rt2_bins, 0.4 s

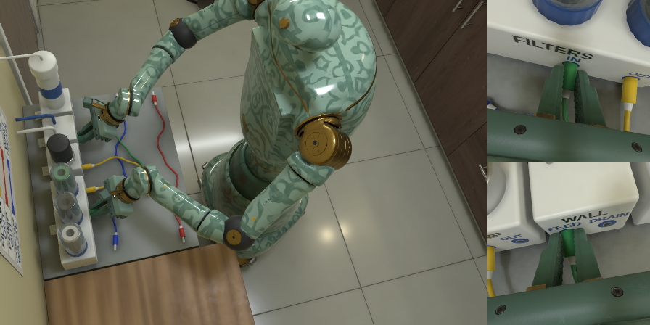R 621 -102 37, 70 2 -71, 1 -100 -2, 14. L 618 141 35, 69 0 -73, 1 -100 1, 14. Base. Camera 565 698 1511, -25 -37 -89, -95 27 15

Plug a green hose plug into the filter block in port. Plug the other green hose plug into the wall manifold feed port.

0 120 128 126 128 128 128 255 120 128 127 128 128 128 255 129 128 128
